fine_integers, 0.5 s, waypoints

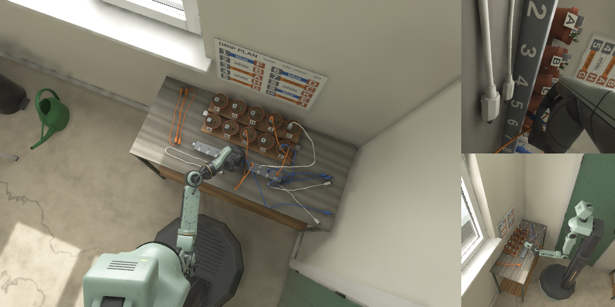R 565 -76 60, 25 -90 -36, 97 23 10, 0, tips 23 41 129, 25 67 131, 8 54 76, -13 52 67. Base. Camera 231 -148 1519, 22 10 -97, 38 -92 0
56472,-7604,6026,13015,15451,-7781,20,2308,4080,12861,2460,6662,13122,809,5358,7610,-1349,5224,6687,0,0,0

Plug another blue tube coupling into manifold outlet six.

56461,-7617,5836,13019,15469,-7777,51,2386,4888,12553,2559,5969,12722,807,5357,7622,-1349,5124,6787,2,0,1
